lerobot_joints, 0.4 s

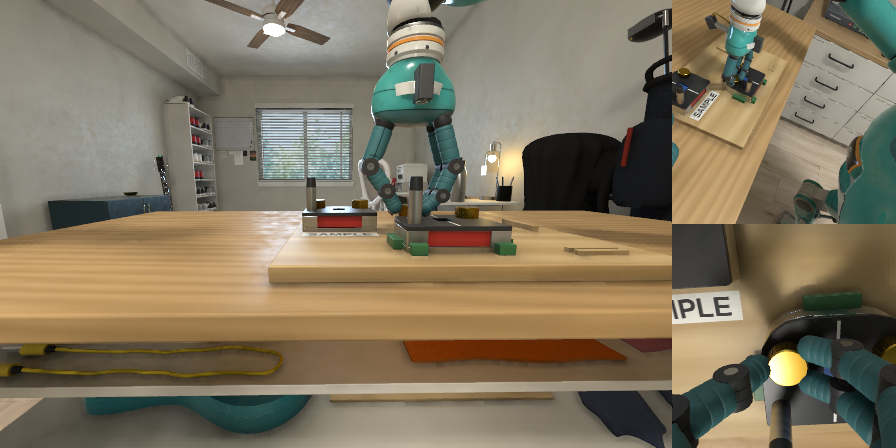R joints 131 44 -80 93 -76 90 -24, 502 -5 62, 0 0 -100, 20 -98 0, 16, tips 0 -16 145, 12 16 146, -12 16 146. L joints 33 82 67 120 -38 90 -79, 298 268 323, 29 -84 -46, -86 -44 27, 126, tips 0 75 145, 12 -74 147, -12 -74 147. Torso joints 329. Base. Camera 180 18 88, 97 19 -17, 19 -98 0
{"right_j1.pos": 130.6, "right_j2.pos": 44.0, "right_j3.pos": -80.2, "right_j4.pos": 92.7, "right_j5.pos": -76.1, "right_j6.pos": 89.7, "right_j7.pos": -24.3, "right_grip.pos": 12, "right_thumb_x.pos": 0.0, "right_thumb_y.pos": -16.5, "right_thumb_z.pos": 144.9, "right_index_x.pos": 11.5, "right_index_y.pos": 16.3, "right_index_z.pos": 146.0, "right_middle_x.pos": -11.5, "right_middle_y.pos": 16.2, "right_middle_z.pos": 145.9, "left_j1.pos": 32.9, "left_j2.pos": 82.4, "left_j3.pos": 67.2, "left_j4.pos": 120.3, "left_j5.pos": -37.8, "left_j6.pos": 89.6, "left_j7.pos": -79.1, "left_grip.pos": 100, "left_thumb_x.pos": 0.0, "left_thumb_y.pos": 75.1, "left_thumb_z.pos": 145.4, "left_index_x.pos": 11.5, "left_index_y.pos": -74.1, "left_index_z.pos": 146.5, "left_middle_x.pos": -11.5, "left_middle_y.pos": -74.1, "left_middle_z.pos": 146.5, "t1.pos": 329.2, "forward.pos": 0.0, "left.pos": 0.0, "turn_left.pos": 0.0}

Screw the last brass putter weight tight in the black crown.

{"right_j1.pos": 133.4, "right_j2.pos": 44.6, "right_j3.pos": -83.7, "right_j4.pos": 92.8, "right_j5.pos": -73.9, "right_j6.pos": 87.4, "right_j7.pos": 20.0, "right_grip.pos": 1, "right_thumb_x.pos": 0.0, "right_thumb_y.pos": -11.6, "right_thumb_z.pos": 143.0, "right_index_x.pos": 11.5, "right_index_y.pos": 12.8, "right_index_z.pos": 144.5, "right_middle_x.pos": -11.5, "right_middle_y.pos": 12.6, "right_middle_z.pos": 144.8, "left_j1.pos": 33.0, "left_j2.pos": 82.7, "left_j3.pos": 67.3, "left_j4.pos": 120.1, "left_j5.pos": -37.7, "left_j6.pos": 89.5, "left_j7.pos": -79.0, "left_grip.pos": 100, "left_thumb_x.pos": 0.0, "left_thumb_y.pos": 75.2, "left_thumb_z.pos": 145.4, "left_index_x.pos": 11.5, "left_index_y.pos": -74.1, "left_index_z.pos": 146.5, "left_middle_x.pos": -11.5, "left_middle_y.pos": -74.1, "left_middle_z.pos": 146.5, "t1.pos": 327.5, "forward.pos": 0.0, "left.pos": 0.0, "turn_left.pos": 0.0}
